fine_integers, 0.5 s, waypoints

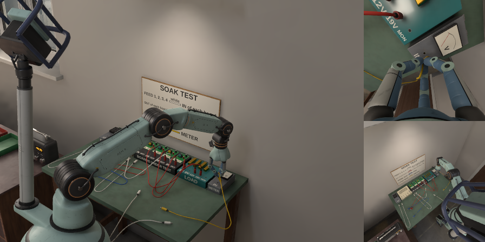R 608 -248 94, 1 -1 -100, 50 -87 1, 2, tips 0 -11 147, 7 3 146, -7 4 147. Base. Camera -752 -960 1131, 74 51 -45, 58 -81 3
60762,-24840,9448,30273,8100,79,166,0,-1061,14728,677,308,14606,-734,418,14682,0,0,0

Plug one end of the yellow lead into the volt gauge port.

60727,-24540,9509,30273,8096,63,0,0,-634,14535,569,290,14567,665,-295,13788,2,9,0
